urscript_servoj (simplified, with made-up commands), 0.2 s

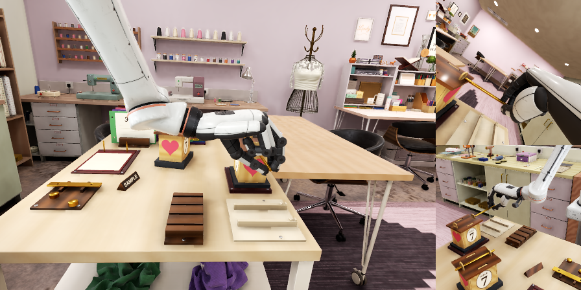R joints 17 23 118 -115 77 118, 530 -379 982, 2 -60 -80, 1 -80 60, 2, tips 22 54 176, 34 78 178, 9 78 177, -14 60 79, -31 60 72. Torso joints 505. Base. Camera 14 -219 1194, 95 -8 -31, -6 -100 5
servoj([0.2950, 0.4070, 2.0671, -2.0154, 1.3522, 2.0660])
rq_move(252)
set_thumb([0.022, 0.054, 0.176])
set_index([0.034, 0.078, 0.178])
set_middle([0.009, 0.078, 0.177])
set_ring([-0.014, 0.060, 0.079])
set_little([-0.031, 0.060, 0.072])
set_torso([0.505])
set_base([0.000, 0.000, 0.0000])

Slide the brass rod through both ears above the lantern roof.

servoj([0.2909, 0.4183, 2.0496, -2.0110, 1.3547, 2.0606])
rq_move(255)
set_thumb([0.025, 0.079, 0.166])
set_index([0.030, 0.064, 0.173])
set_middle([0.008, 0.066, 0.172])
set_base([0.000, 0.000, -0.0001])
